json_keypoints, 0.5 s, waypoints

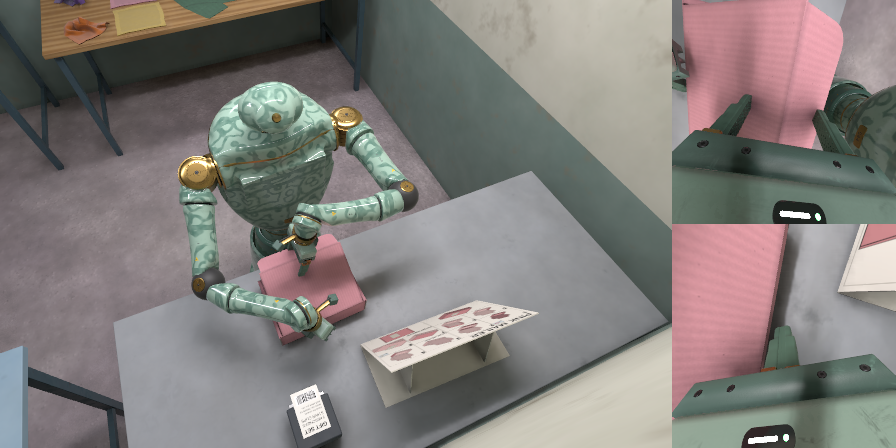R 570 -62 854, 1 35 -94, 91 38 15, 0. L 371 -67 963, -2 -24 -97, -100 6 1, 86. Base. Camera 935 -220 2039, -49 25 -84, 44 90 1
{"right": {"points": [568.3, -103.4, 966.2, 560.9, -65.6, 852.1, 579.1, -58.1, 855.2]}, "left": {"points": [374.1, -37.5, 1079.7, 318.3, -63.7, 963.9, 424.2, -69.8, 962.8]}, "base": [0.0, 0.0, 0.000]}

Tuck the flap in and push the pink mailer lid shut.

{"right": {"points": [568.5, -103.5, 966.2, 559.3, -66.5, 851.8, 581.0, -57.5, 855.4]}, "left": {"points": [347.9, -35.6, 1065.0, 324.7, -63.8, 940.5, 420.3, -69.1, 962.8]}}
